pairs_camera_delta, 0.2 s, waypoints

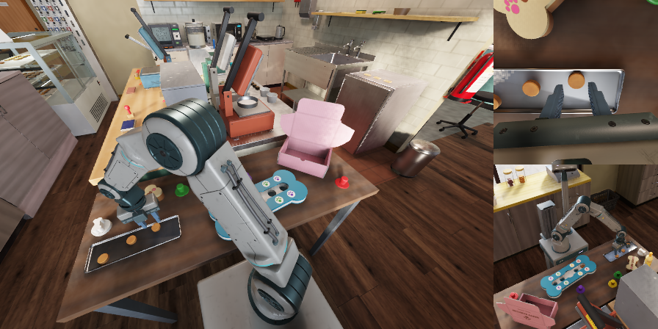R -358 214 616, 0 72 69, 87 -34 35, 37. Base. Camera 638, 0 -72 -69

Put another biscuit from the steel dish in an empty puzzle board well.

position x=+0 y=+12 z=+12 rotation rx=+0.0 ry=+0.1 rz=+0.0 | base forward=+0 left=+0 turn_left=+0.0
